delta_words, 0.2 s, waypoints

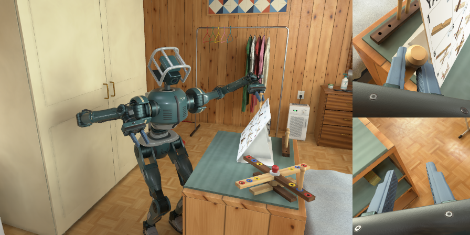R -167 521 1200, 50 58 -65, -79 0 -61, 41. L 565 454 1759, 16 57 -80, -98 2 -18, 15. Base. Camera 1544, 0 31 95, 100 1 0

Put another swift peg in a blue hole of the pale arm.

R right 0 L left 40 up 19 near 24 ccw 1 close 15 B500500500
